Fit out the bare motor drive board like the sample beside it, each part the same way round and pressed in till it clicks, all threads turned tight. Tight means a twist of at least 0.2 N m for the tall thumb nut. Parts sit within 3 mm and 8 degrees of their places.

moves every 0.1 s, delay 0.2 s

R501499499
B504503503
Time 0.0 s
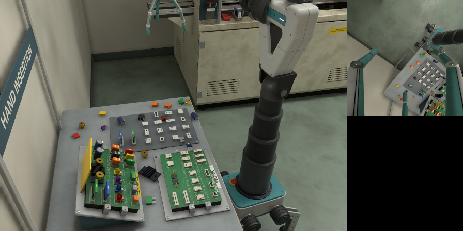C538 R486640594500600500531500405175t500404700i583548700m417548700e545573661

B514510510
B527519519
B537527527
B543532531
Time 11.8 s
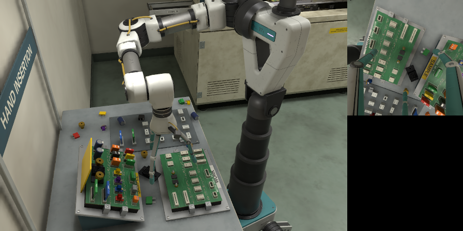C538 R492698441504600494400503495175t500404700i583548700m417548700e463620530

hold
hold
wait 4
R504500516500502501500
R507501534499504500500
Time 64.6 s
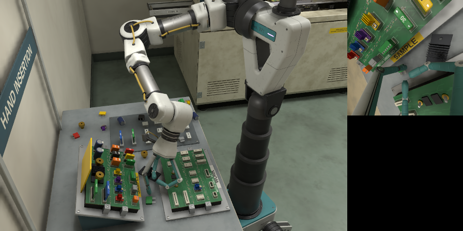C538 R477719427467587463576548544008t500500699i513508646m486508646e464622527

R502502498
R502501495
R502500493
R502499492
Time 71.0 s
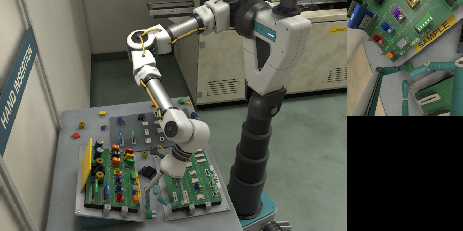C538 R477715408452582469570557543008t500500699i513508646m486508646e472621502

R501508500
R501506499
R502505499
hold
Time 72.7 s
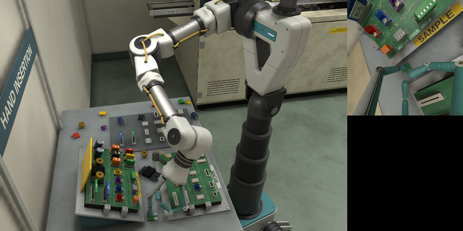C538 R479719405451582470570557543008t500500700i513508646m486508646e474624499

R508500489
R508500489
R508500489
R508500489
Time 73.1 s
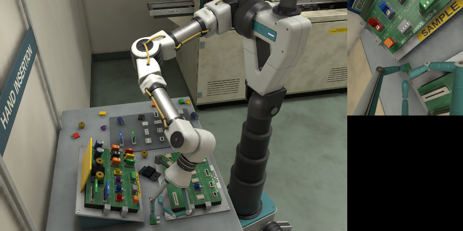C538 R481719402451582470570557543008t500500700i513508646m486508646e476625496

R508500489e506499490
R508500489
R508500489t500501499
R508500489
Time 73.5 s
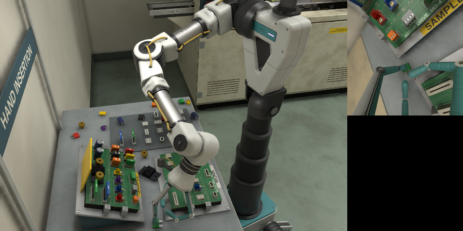C538 R484719398451582470570557543008t500500700i513508646m486508646e478626493

R507500491
hold
hold
hold
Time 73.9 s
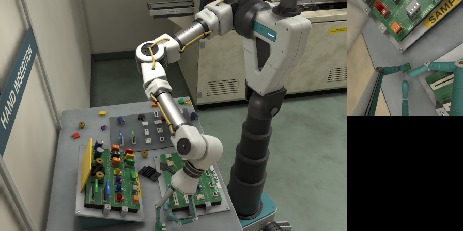C538 R486719395451582470570557544008t500500699i513508646m486508646e480626489

R501500499
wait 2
R501496499t500500501
R501492499
R501484499
R501478500
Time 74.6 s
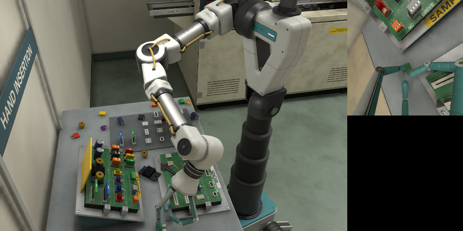C538 R486719395452582470570557544008t500500700i513508646m486508646e481626489

R501481500
R501488500
hold
hold
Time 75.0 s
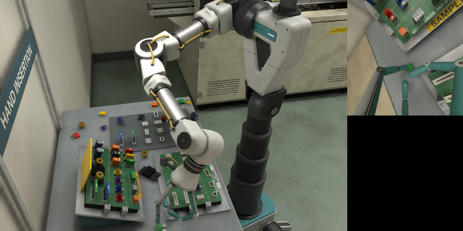C538 R486713395452582470570557543008t500500700i513508646m486508646e480623489

hold
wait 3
Ri492495505m508496505
hold
Ri492495505m508495505
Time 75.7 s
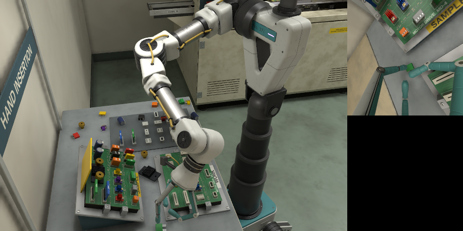C538 R486713395452582470570557543008t500500700i513508646m487508646e480622489

Ri492495504m508495504
Ri491496504m508495504
Ri492497504m508496504
Ri494499505m507498505
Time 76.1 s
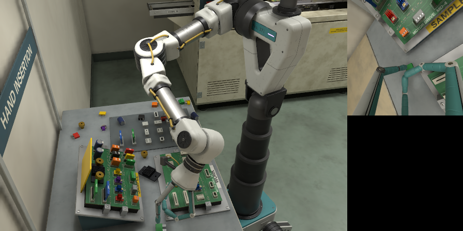C538 R486713395452582470570557543000t500500700i505501655m494502655e480622489

Ri496500506m505499505
Ri497501506m504500506
Ri498502506m502501506
Ri500503507m500502506
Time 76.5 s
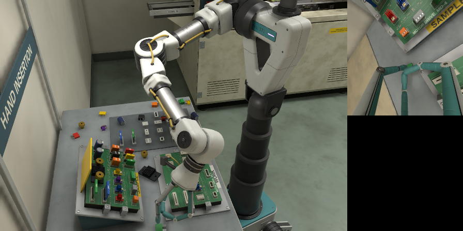C538 R486713395452582470570557544000t500500700i505500665m495501666e480622489

Ri501503507m498502507
Ri503503507m497502507
Ri504503507m497502507
Rt500490499i496498505m504498505
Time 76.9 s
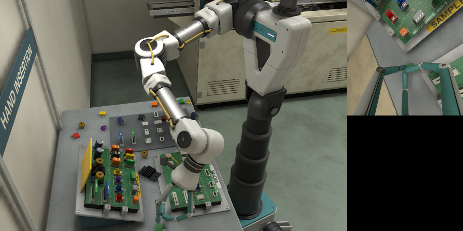C538 R486713395452582470570557544000t500500700i506503675m493503675e480622489

Ri496498505m503498505
Rt500488500i498499505m501499505
Rt500494500i503502506m497502506
Ri505503506m496503506
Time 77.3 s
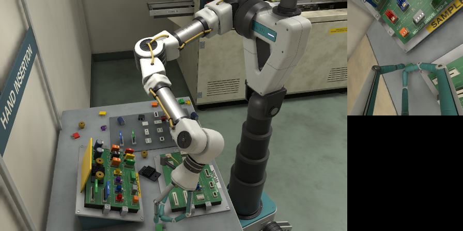C538 R486713395452582470570557544001t500493699i505503681m494503682e480622489

Ri506503506m495504506
Ri506503506m494504506
Ri506503506m494504505
Ri506504505m494504505
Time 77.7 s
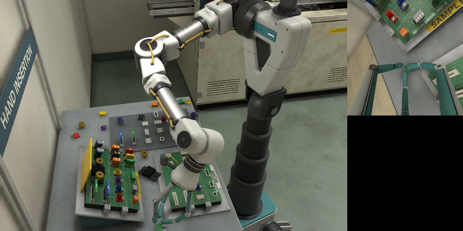C538 R486713395452582470570557544014t500487699i511507690m488507691e480622489

Ri507504505m493504505
Ri507504504m493503505
Rm496502503
hold
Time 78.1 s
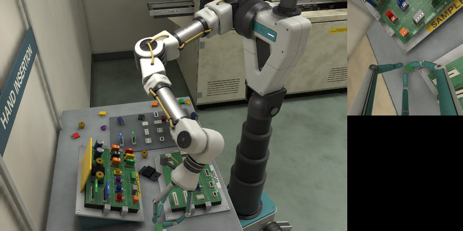C538 R486713395452582470570557543027t500487699i520512697m480512698e480622489

hold
R500499499500503496500
R499499498501506491500
R497498497502509485500
R496498496503511482500
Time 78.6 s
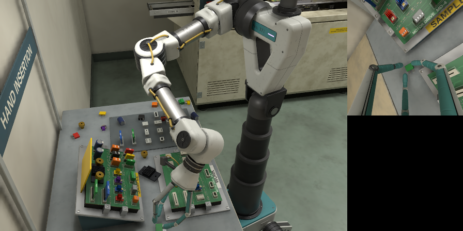C538 R486713395453583471571556543032t500487699i523513699m477513700e479622489

R495499496504513480500
R495499496505515479500
R495499497506515480500
R496499497506515481500
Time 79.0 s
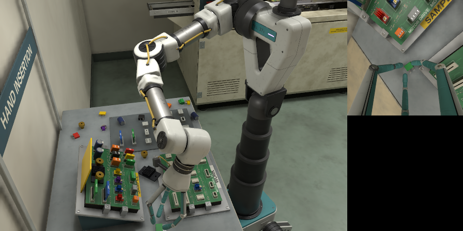C538 R485713394467592479585539534032t500487699i523513699m477513700e479625491

R496500497506514483500
R496500497506513485500
R497500497506511487500
R497500497505510488500
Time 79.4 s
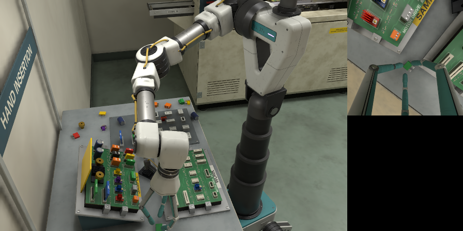C538 R484714394484598490596518521032t500487699i523513699m477513700e482627489

R497499497505509490500
R498500498504508492500
R500499499503505495500
hold
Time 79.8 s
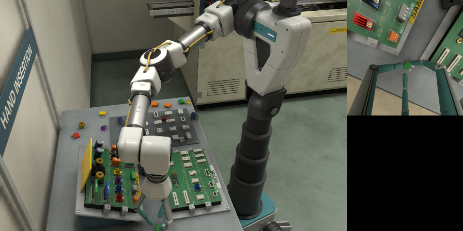C538 R484714394497600498599504511032t500487699i523513699m477513700e485629485

R501499500
hold
hold
hold
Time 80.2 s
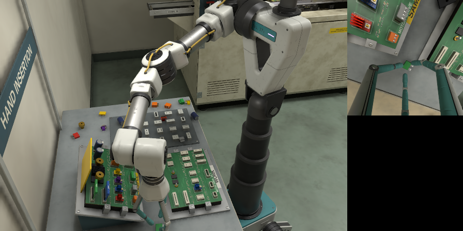C538 R484714394500600500600500508032t500487699i523513699m477513700e487629483

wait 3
R502504500
R502509500
R502514500500500499500
R502515500
R502513500
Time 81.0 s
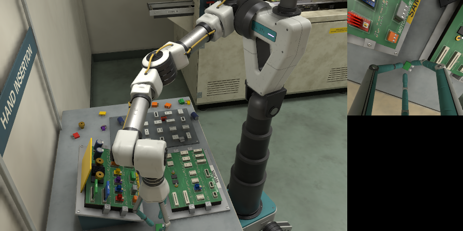C538 R484716394500600500600500508032t500487699i523513699m477513700e487629482

R502510499
hold
hold
hold
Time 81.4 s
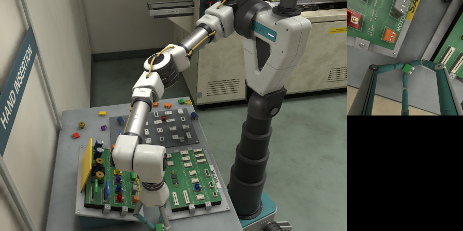C538 R484720394501600500600499508032t500487699i523513699m477513700e489632482

hold
R501500500
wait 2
Rt500503501i497498501m502499500
Rm503498501
hold
Rt500504500i497498501
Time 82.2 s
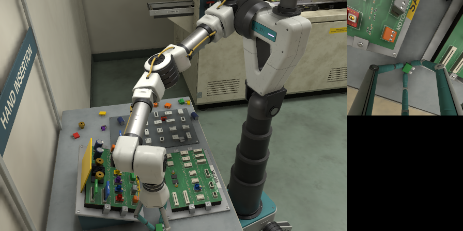C538 R484721393501600499600499508029t500488700i522513700m478513700e489632482

Rt500505499i496498500
Rt500506498
Rt500507498i496499500
hold
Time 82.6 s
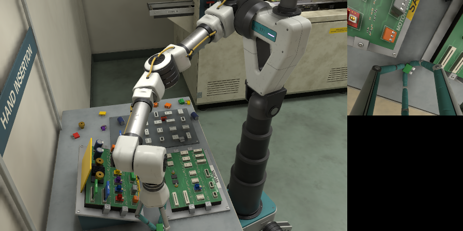C538 R484720393501600500600499508023t500493700i520511700m479512701e489632482

hold
hold
Rt500498500i500500499m507497498
Rt500496500
Rm507497498
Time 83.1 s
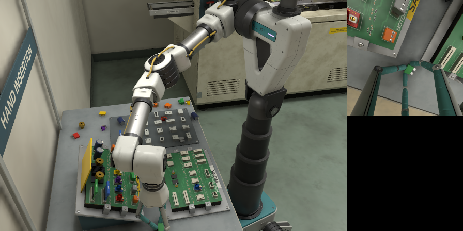C538 R484720393501600500600499508020t500498698i519511701m479512701e489632482

Rt500499500m507498498
Rt500501500
Rt500502500m507499499
hold
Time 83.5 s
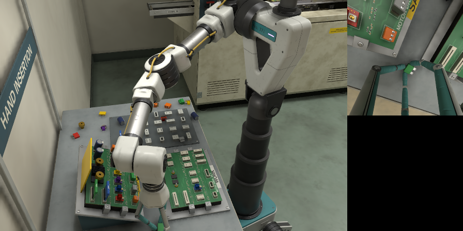C538 R484721393501600500600499508021t500494698i521511700m482510700e489632481

hold
hold
R501497501
R501493501
R501489500
